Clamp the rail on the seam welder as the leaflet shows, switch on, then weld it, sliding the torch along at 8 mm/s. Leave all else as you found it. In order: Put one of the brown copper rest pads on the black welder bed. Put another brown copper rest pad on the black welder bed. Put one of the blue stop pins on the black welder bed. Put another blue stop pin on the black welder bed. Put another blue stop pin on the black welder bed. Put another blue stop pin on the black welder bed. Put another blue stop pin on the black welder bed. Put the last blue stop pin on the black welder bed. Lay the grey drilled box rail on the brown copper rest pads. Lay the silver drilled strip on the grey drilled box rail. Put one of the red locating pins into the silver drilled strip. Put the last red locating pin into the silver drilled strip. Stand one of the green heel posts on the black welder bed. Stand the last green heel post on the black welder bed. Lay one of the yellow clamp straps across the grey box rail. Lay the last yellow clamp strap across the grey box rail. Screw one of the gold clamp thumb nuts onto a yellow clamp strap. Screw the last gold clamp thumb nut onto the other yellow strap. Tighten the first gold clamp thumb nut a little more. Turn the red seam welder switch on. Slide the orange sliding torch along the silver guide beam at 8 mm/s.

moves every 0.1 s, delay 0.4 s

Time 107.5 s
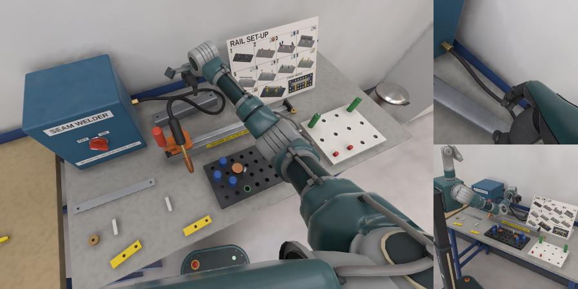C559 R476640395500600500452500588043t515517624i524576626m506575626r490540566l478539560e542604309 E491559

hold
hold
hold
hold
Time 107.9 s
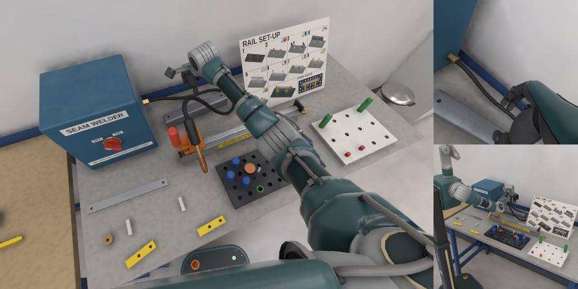C559 R476640395501600500452500588043t515517624i524576626m506575626r490540566l478539560e540604309 E491559

hold
hold
hold
R501498498t500499500i500502500m500502500
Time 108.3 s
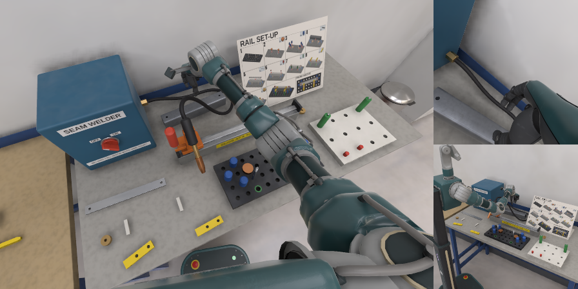C559 R475640395500600500452500588043t515517624i524576626m506575626r490540566l478539560e539604309 E491559

R502499498500501500500t500493500i500508500m500508500
R502512498t500489500i500511500m500512500
R501528499
R500539499
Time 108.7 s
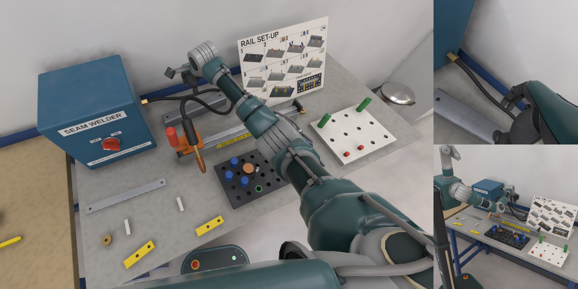C559 R475640395500600500452500588043t515517624i524576626m506575626r490540566l478539560e539604309 E491559

R499538499
R499531498
R499521498
R500510499
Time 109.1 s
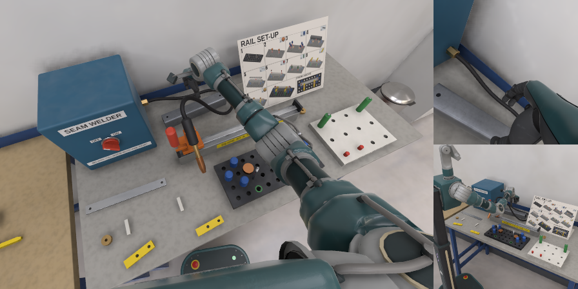C559 R476646395500600500453500588064t514507624i524586626m506587626r490540566l478539560e539606308 E491559

hold
hold
hold
R498504498
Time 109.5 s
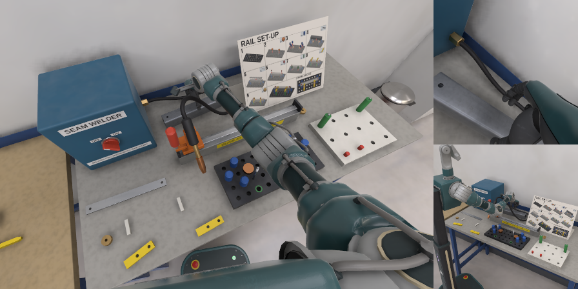C559 R476658394500600500453500588066t515507624i524587626m506588626r490540566l478539560e537608306 E491559

R497509497500499500500
R497513497
R498512498
R499512498
R499511498
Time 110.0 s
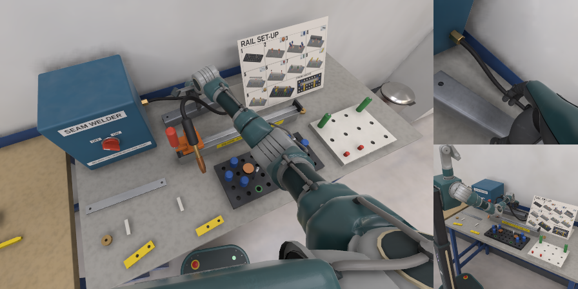C559 R476659395500600500453500588066t515507624i524587626m506588626r490540566l478539560e536608306 E491559

hold
R499502499
hold
hold
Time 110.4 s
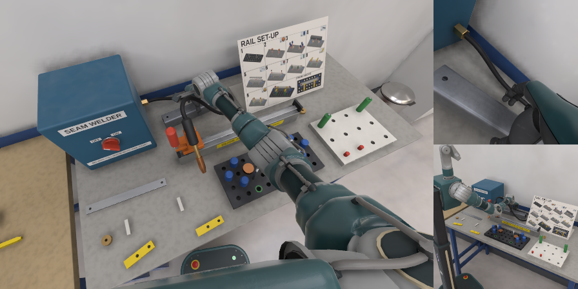C559 R475665394500600500452500588066t515507624i524587626m506588626r490540566l478539560e535609305 E491559

hold
Rt500506500i500496500m500495500
hold
Rt500506500i500496500m500495500
Rt500504500i500496500m500495500
Rt500504500i500495500m500494500
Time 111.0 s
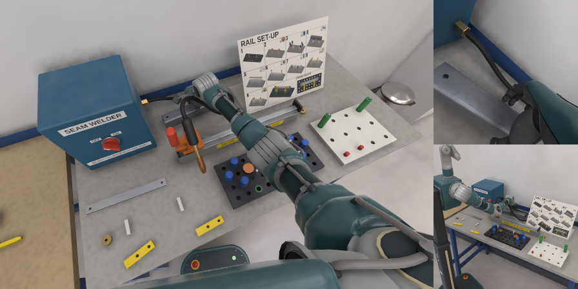C559 R475666394500600500452500588066t515507624i524587626m506587626r490540566l478539560e534609305 E491559

Rt500504500i500495500m500494500
Rt500504500i500495500m500494500
Rt500499500i500494500m500499499
Rt501515498i499493499m500492498r500500499l501500499
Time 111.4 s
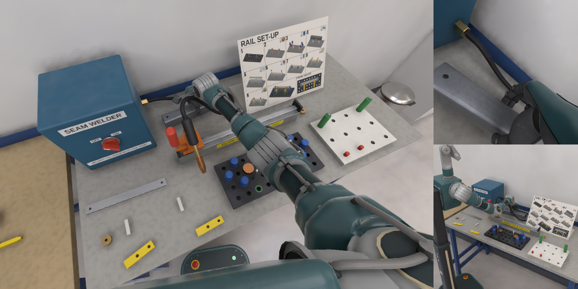C559 R475666394500600500452500588052t515514624i524581626m506580626r490540566l478539560e534609305 E491559

Rt503532492i499485497m499484495r500500497l501500497
Rt504544484i498479494m499478492
Rt504542485r500500497l501500497
Rt505543484i498476494m499476492r500500497l501501497
hold
Rr500500497l500500498
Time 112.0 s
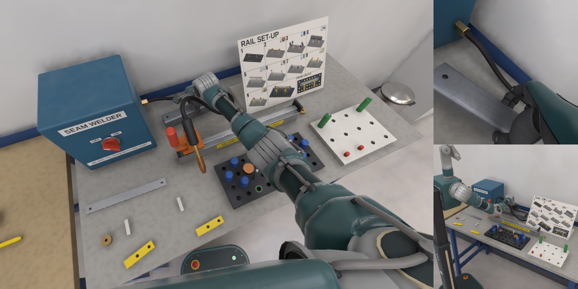C559 R475666394500600500452500588045t515517624i524577626m506577626r490540564l479539558e534609305 E491559

Rl500500498
Rr500501497
R500498498
R499492498l500501499
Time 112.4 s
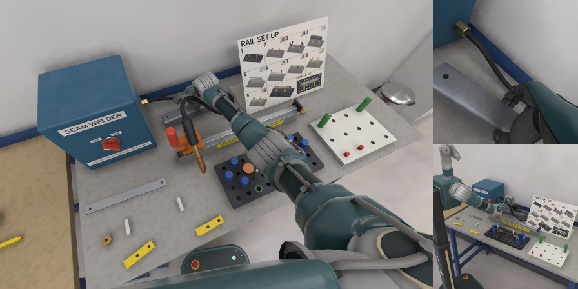C559 R475666394500600500452500588044t515518624i524576625m506576625r490540560l479540554e534609305 E491559

R499484499
R499468499r499501499l500501499
R498450500
R497438499
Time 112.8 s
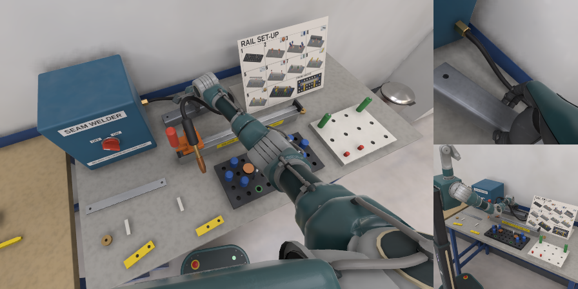C559 R475666394500600500452500588044t515518624i524577625m506577626r490541557l479540552e535609305 E491559

R498430499t503543484r500501499l500501499
R498429499
R499429499e503477517
R501434496e504477516
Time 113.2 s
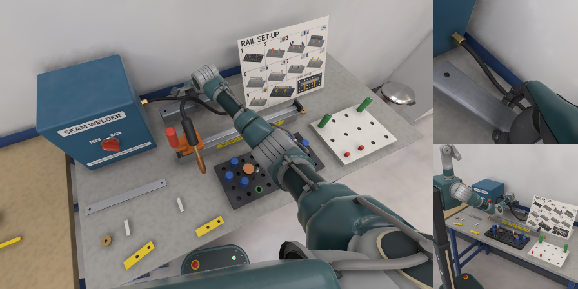C559 R476654393500600500452500588044t516518625i524576626m506576626r490542557l478541551e537609305 E491559

R505434494e505477515
R510436488e508480511
R517439482500501500500e513485508
R525448475e521492503
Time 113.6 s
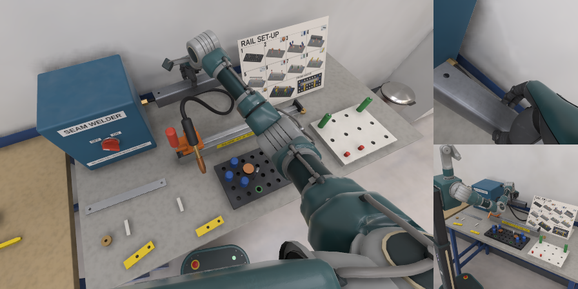C559 R476629393500600500452500588044t515518625i524576626m505576626r490543556l478542551e539603309 E491559

R533457469e527498499
R539468464499501500500e533504493
R542477460499502500500e536508488
R544487458499502499500e538512483
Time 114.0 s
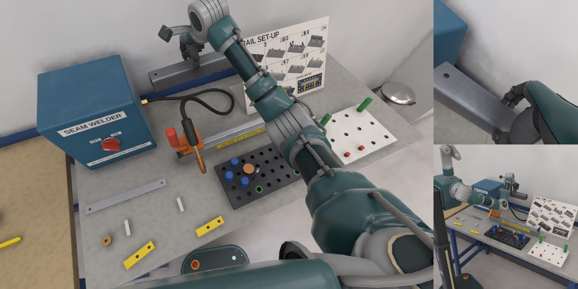C559 R481606388500600501453499588044t515518625i524576626m505576626r490543556l478542551e544596314 E491559

R544493458499502499500e540513480
R545497458499502499500
R545497459499502500500
R546496459499502500500e554499471
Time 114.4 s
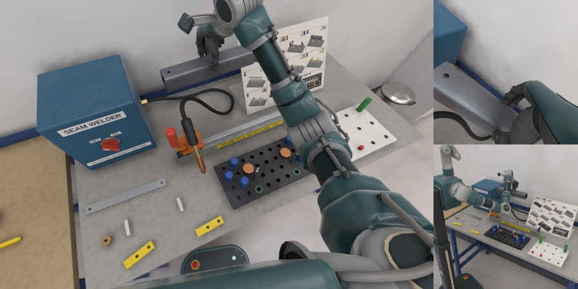C559 R496596374499600501454499589044t515517625i524576626m505576626r490543556l478542551e556598311 E491559

R545497458499502500500e566487467
R546497458499502499500t502543484i498477494e566483462
R545500458499502499500
R542506461
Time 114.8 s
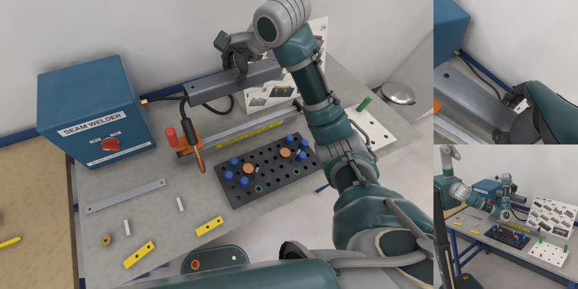C559 R514595359500600501456499590044t515517625i524576626m505576626r490543556l478542551e571603302 E491559

R538516464499502500500
R531528471
R524537478
R514543486
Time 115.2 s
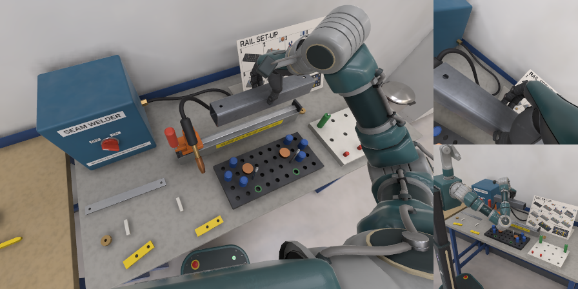C559 R532596343500600501459500591044t514518624i524576626m505576626r490543556l478542551e594599287 E491559

R507545492
R502546496e493520467
R500547498e491519471
R499546499e491516475
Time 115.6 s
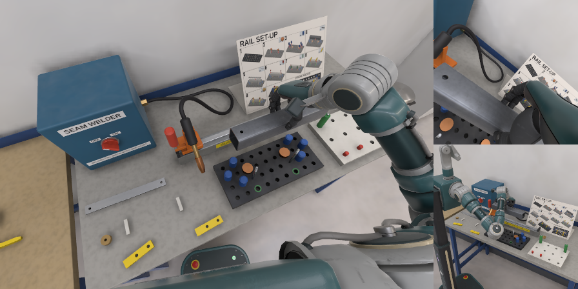C559 R544609333499600500460500592044t514518624i524576626m505576626r490543556l478542551e607600264 E491559

R499543499e492512479
R499535498e493509484
R499524498e495506489
R499510499501500499500t505543483m500477491e499502495
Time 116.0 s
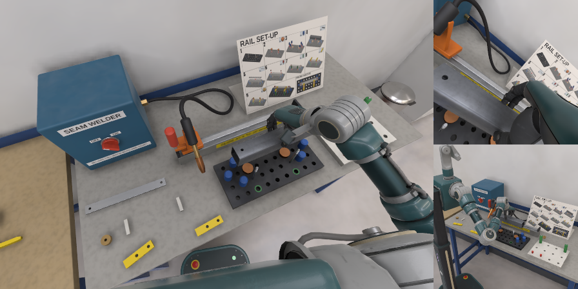C559 R546629331499600499460500592044t513518624i524576626m505576626r490543556l478542551e605607250 E491559

Re501500499
R498495499
hold
hold
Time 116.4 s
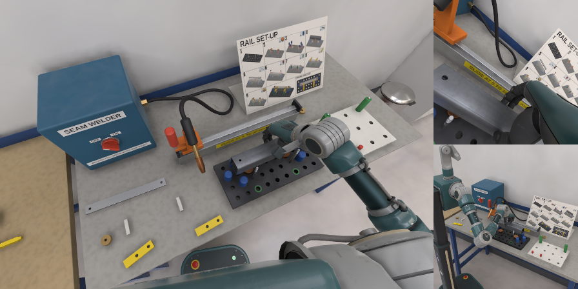C559 R546644331500600499460500592044t513518624i524576626m506576626r490543556l478542551e602611243 E491559

hold
hold
hold
hold
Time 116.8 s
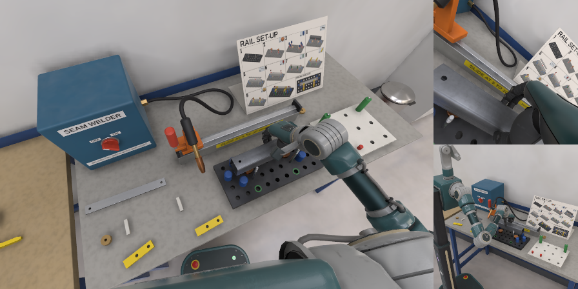C559 R546644331500600500460500592044t514518624i524576626m506576626r490543556l478542551e601612243 E491559

R499496499
R499498499
R499501499t506543484i497477494
R499502499500501500500
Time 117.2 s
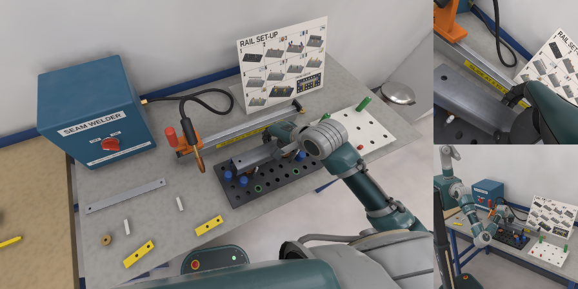C559 R545644331500600500460500592044t514518624i524576626m506576626r490543556l478542551e601612243 E491559

R499502499
R499502499
R500502499501501500500
R500502500
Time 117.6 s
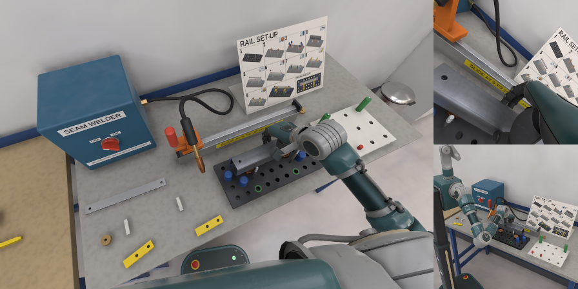C559 R546645332500600500460500592044t514517624i524576626m506576626r490543556l478542551e601612243 E491559

R499501500
R499501499
R499501499
R499502499
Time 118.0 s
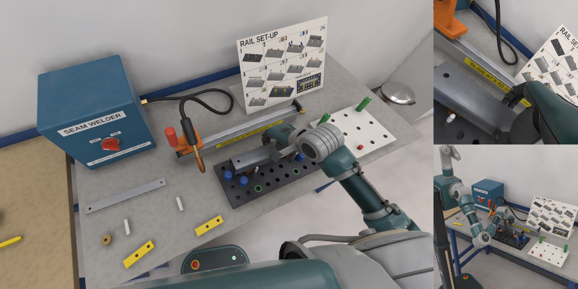C559 R546648332500600500462500592044t515517624i523576626m506576626r490543556l478542551e600613242 E491559

R499502499
R499502499
R499501499
R499502498
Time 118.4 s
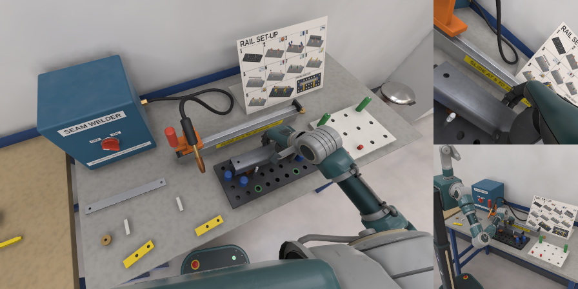C559 R546650332500600501462499592044t515517624i523576626m506576626r490543556l478542551e600614241 E491559

R499502498
R499503498
R499502499500501500500
R499502499
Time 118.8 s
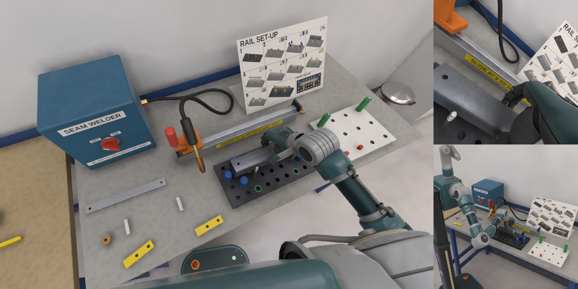C559 R546653332500600501462499592044t514517624i523576626m506576626r490543556l478542551e599614240 E491559

R499501499
R499501498
R499500498
hold
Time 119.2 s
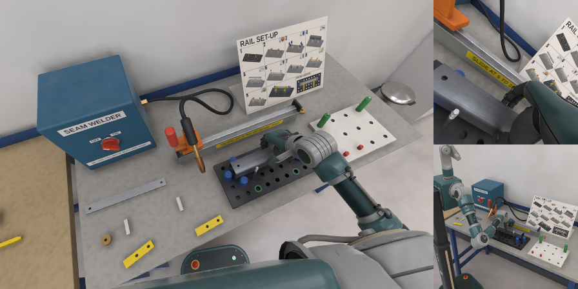C559 R546655332500600500462500593044t514517624i523576626m506576626r490543556l478542551e598615239 E491559

R499497499
hold
hold
R499500499t504534490i498483496m500482494
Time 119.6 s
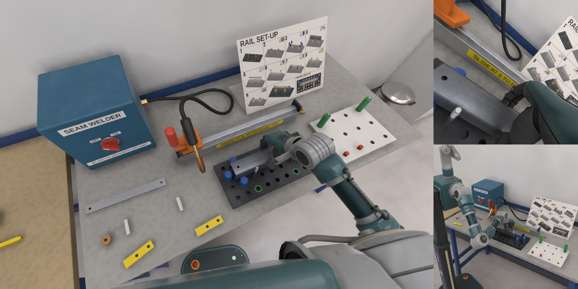C559 R546657332500600500462499593044t514517624i523576626m506576626r490543556l478542551e598615239 E491559

R499499499t501512498i499494499m500494498
R499498498t500499500i500501500m500501500
Rt500499500i500501500
R499497499t500499500i500502500m500501500
R499497498t500499500i500502500m500502500
R499494499t501495500i500505500m500505500r500499502l500499501
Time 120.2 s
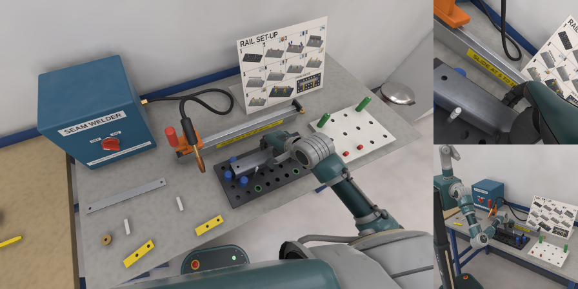C559 R546657332500600501462499593045t514516624i523576626m507577626r490543556l478542551e598616240 E491559

R500491498t501492500i500507500m500508500r500497503
R500487499t501495500i500504500m500504500r500498506l500499504
R499486499t501499500i500501500m500500499r500499504l501497505
R498490499t500502500i500499500r500500503l501499506
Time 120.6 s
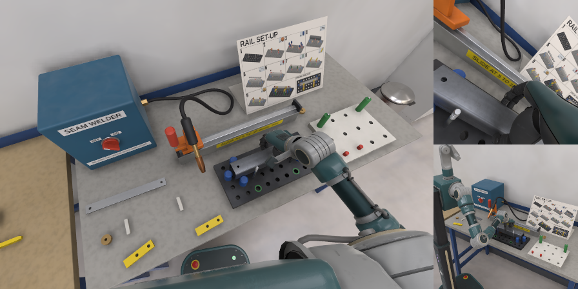C559 R546656332500600501463499593050t514514625i523579626m507579626r490543556l478542551e598615240 E491559

Rt500502500r500500502
Rr500500502l500501503
Rr500500502l500500502
Rr500500502
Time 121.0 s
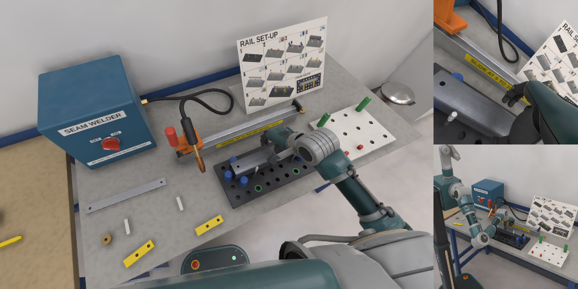C559 R546652332500600501463499593061t515509625i523584626m507584625r490540561l478539555e599614241 E491559

Rr500500502
hold
R500500500
hold
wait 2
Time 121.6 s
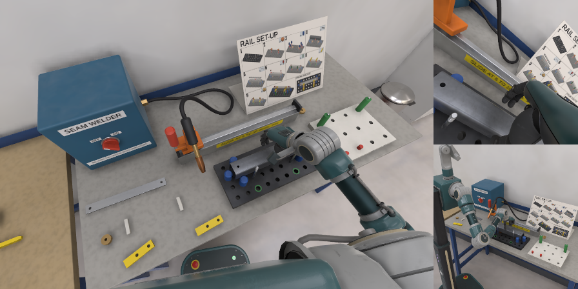C559 R546651332500600500463500593059t515510625i523583626m507583625r490540565l478539560e599614241 E491559

hold
Rt500498500i499503500m499495499
Rt500491501i497511501m498479489
Rt500483500i494517500m499467472
Rt501482498i494517497m500469459
Rt500488497i495510497m502485466
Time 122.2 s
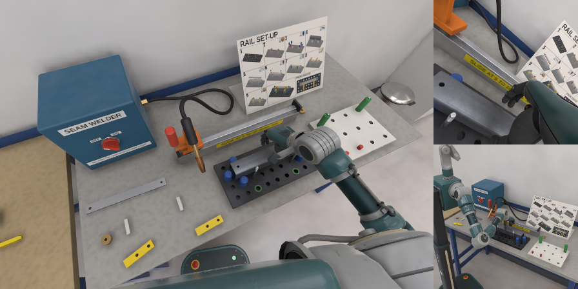C559 R546651333500600500463500593058t515510625i523584626m507583625r490540566l478539560e599614241 E491559

Rt500494498m501495480
Rm500499491
Rt500499500
hold
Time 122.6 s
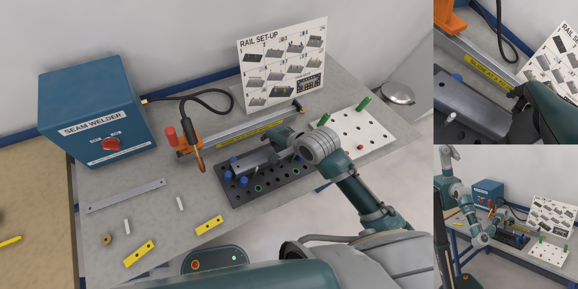C559 R546651332500600500463499593067t515492624i517602625m506546588r490540566l478539560e599614241 E491559

hold
hold
hold
hold
hold
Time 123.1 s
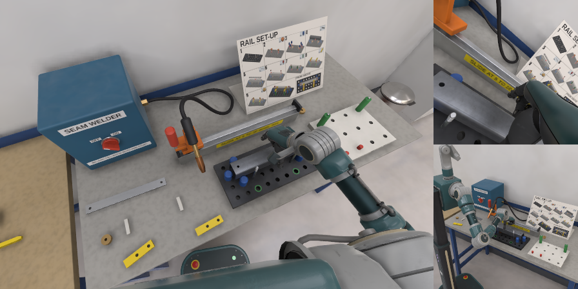C559 R546651332500600500463500593071t515488623i515604624m506544574r490540566l478539560e599614241 E491559

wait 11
R499490499t500510501i500495501
R498480498t500515501i500489501
R494464498t500515498i500489500
R488454497t500512492i500493498
R478450495t501513484i500492490
R468453492t501510486i501488483
R456464488t500504492i501489485
